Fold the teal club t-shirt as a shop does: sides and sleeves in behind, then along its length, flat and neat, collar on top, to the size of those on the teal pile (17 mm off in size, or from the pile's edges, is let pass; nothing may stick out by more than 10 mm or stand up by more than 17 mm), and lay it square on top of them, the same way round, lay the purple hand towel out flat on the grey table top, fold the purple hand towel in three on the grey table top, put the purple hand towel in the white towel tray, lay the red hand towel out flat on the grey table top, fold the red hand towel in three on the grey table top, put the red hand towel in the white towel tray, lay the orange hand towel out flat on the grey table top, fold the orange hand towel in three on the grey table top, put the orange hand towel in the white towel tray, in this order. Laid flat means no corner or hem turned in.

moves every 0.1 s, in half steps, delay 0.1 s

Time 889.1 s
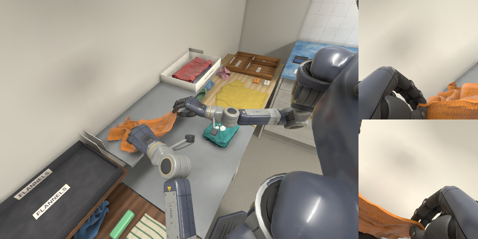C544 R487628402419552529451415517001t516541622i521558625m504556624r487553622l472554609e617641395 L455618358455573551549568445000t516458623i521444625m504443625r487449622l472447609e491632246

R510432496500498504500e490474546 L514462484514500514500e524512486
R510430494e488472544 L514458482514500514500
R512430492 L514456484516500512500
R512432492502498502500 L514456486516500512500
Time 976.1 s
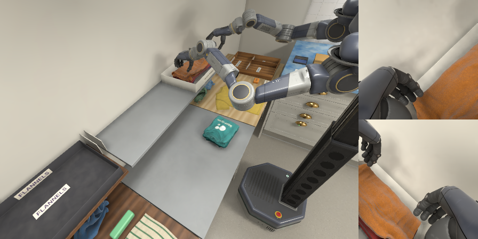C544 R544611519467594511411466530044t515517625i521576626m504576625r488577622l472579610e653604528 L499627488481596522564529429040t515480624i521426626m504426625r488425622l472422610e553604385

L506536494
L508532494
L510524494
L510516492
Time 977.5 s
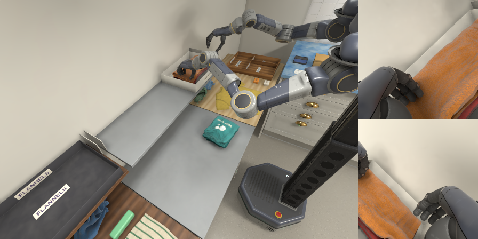C544 R543611519468594511411466530044t515517625i521576626m504576625r488577622l472579610e653604528 L502635486481596522564529429040t515481625i521426626m504426625r488425622l472422610e555610383

L502486498t500501500
L504474498e492482502
L506470496
L506468496t500500499
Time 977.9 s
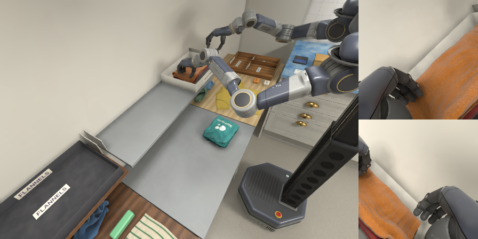C544 R543611519468594511411466530044t515517625i521576626m504576625r488577622l472579610e653604528 L502631486481596522564529429041t515482625i521426626m504426625r488425622l472422610e554607382

L506464498
L508464498t500499500
L514464494500500502500
L522464490502500504500
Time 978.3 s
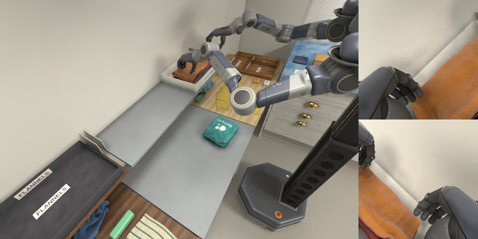C544 R543611519468594511411466530044t515517625i521576626m504576625r488577622l472579610e653604528 L504623485480595522563530429040t515481624i521426626m504426625r488425622l472422610e553605382

L530462486504500504500
L538460484504500502500
L544458480504500502500e496492482
L544462480
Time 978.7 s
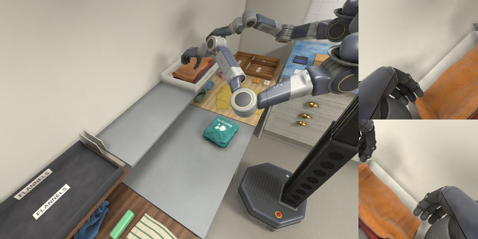C544 R543611519468594511411466530044t515517625i521576626m504576625r488577622l472579610e653604528 L511614482478594525563534430040t515481625i521426626m504426625r488425622l472422610e552604378

L528478488500500502500
hold
L502498500500500500500
hold
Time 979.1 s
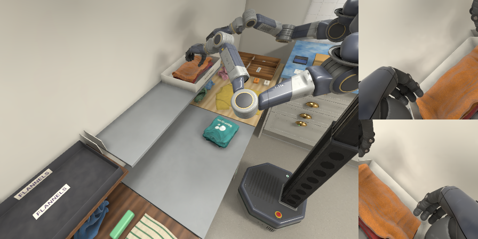C544 R544611519468594511411466530044t515517625i521576626m504576625r488577622l472579610e653604528 L514612481477594525563534430040t515481625i521426626m504426625r488425622l472422610e552604377

hold
hold
B499502500
B496507500
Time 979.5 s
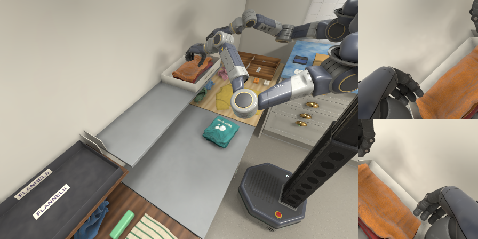C544 R543611519467594511411466530044t515517625i521576626m504576625r488577622l472579610e653604528 L514612481477594525563534430040t515481625i521426626m504426625r488425622l472422610e552604377

B491515500
B487522500
B483529500
B480535500
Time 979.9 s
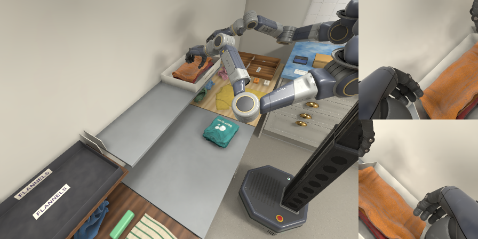C544 R543612509467594511411466530044t515517625i521576626m504576625r488577622l472579610e652604517 L514612471477594525563534430040t515481625i521426626m504426625r488425622l472422610e551604366

B476541500
B473546500
B471550500
B469553500
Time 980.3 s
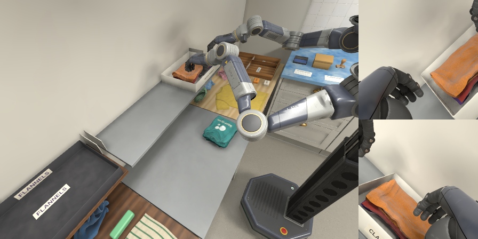C544 R542611486467594511411466530044t515517625i521576626m504576625r488577622l472579610e651604494 L513612448477594525562534430040t515481625i521426626m504426625r488425622l472422610e550604343

B467556501
B465558501
B465560500
B465560500
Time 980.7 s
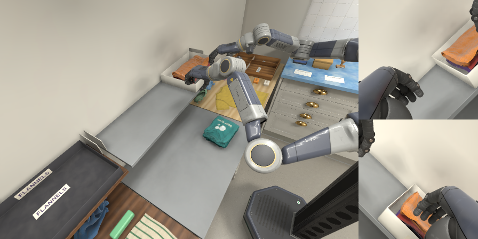C544 R540611456467594511411466530044t515517625i521576626m504576625r488577622l472579610e650604465 L511612417477594525563534430040t515481625i521426626m504426625r488425622l472422610e549604313

B465559500
B466557500
B468555500
B470552501
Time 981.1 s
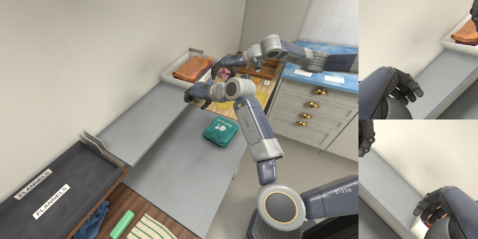C544 R539611425468594511411466530044t515517625i521576626m504576625r488577622l472579610e648604435 L510611387477594526563534430040t515481625i521426626m504426625r488425622l472422610e547604284

B472548501
B474543500
B478538500
B481532500
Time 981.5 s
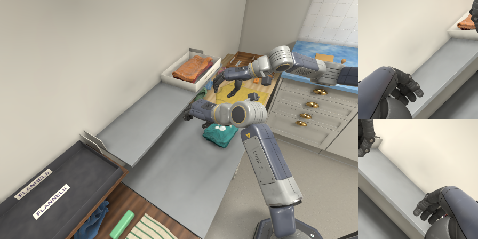C544 R537611402468594511411466529044t515517625i521576626m504576625r488577622l472579610e647604412 L508612364477594526563534430040t515481625i521426626m504426625r488425622l472422610e546604261

B485526500
B489519500
B494511500
hold
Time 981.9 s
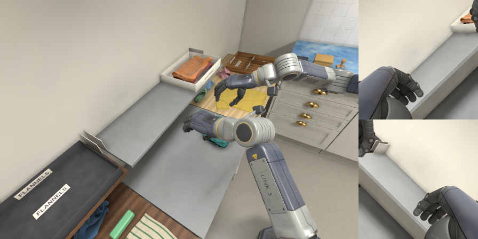C544 R537611392468594511411466529044t515517625i521576626m504576625r488577622l472579610e646604402 L508611354477594526563534430040t515481625i521426626m504426625r488425622l472422610e546604251

hold
hold
hold
hold
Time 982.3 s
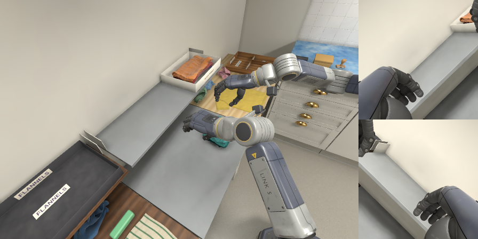C544 R537612394468594511411466530044t515517625i521576626m504576625r488577622l472579610e646604402 L508612356477594525563534430040t515481625i521426626m504426625r488425622l472422610e546604251

hold
hold
hold
hold
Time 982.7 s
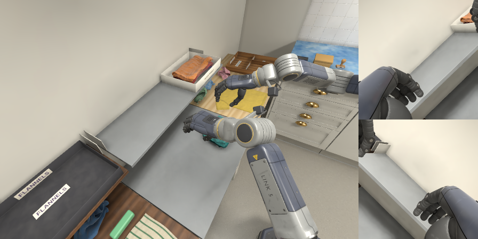C544 R537611393467594511411466530044t515517625i521576626m504576625r488577622l472579610e646604402 L508612354477594525563534430040t515481625i521426626m504426625r488425622l472422610e546604251

hold
hold
hold
hold
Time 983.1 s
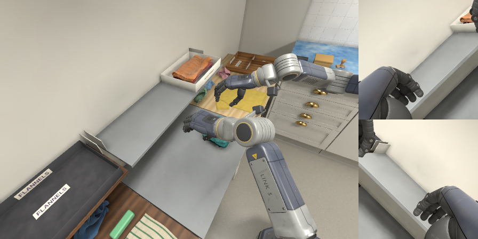C544 R537611393467594511411466530044t515517625i521576626m504576625r488577622l472579610e646604402 L508612355477594525563534430040t515481625i521426626m504426625r488425622l472422610e546604251

L502498496
hold
hold
hold
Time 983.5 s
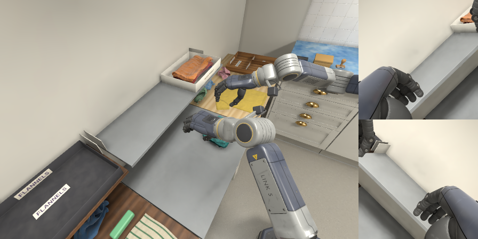C544 R537611393467594511411466530044t515517625i521576626m504576625r488577622l472579610e646604402 L508612354477594525563534430040t515481625i521426626m504426625r488425622l472422610e546604251

hold
hold
hold
hold
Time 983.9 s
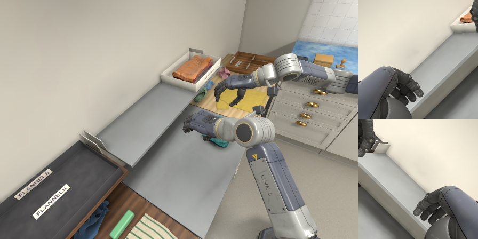C544 R537611393467594511411466530044t515517625i521576626m504576625r488577622l472579610e646604402 L508612355477594525563534430040t515481625i521426626m504426625r488425622l472422610e546604251

hold
hold
hold
hold
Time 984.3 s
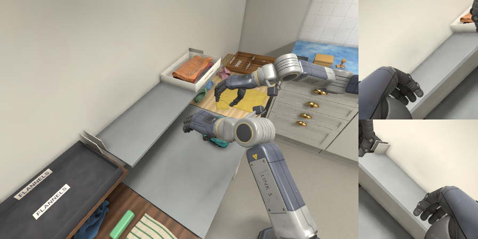C544 R537611393467594511411466530044t515517625i521576626m504576625r488577622l472579610e646604402 L508612355477594525563534430040t515481625i521426626m504426625r488425622l472422610e546604251

done
